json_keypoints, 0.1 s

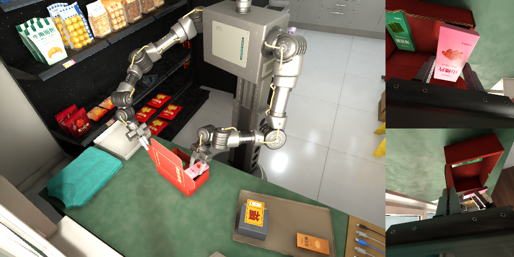R 605 -119 185, -5 63 -78, -100 -9 0, 2. L 485 123 123, 41 0 -91, 0 100 0, 57. Base. Camera 930 678 1073, -45 -57 -69, -74 67 -6
{"right": {"points": [611.1, -194.4, 278.1, 616.1, -118.1, 184.9, 593.9, -120.0, 184.8]}, "left": {"points": [436.5, 122.6, 232.2, 485.3, 161.5, 122.7, 485.1, 84.3, 122.4]}, "base": [0.0, 0.0, 0.000]}

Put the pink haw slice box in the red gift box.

{"right": {"points": [611.2, -194.4, 277.9, 615.1, -118.2, 184.7, 595.1, -119.9, 184.6]}, "left": {"points": [452.8, 70.3, 231.2, 500.0, 110.4, 122.1, 506.2, 37.3, 122.6]}}
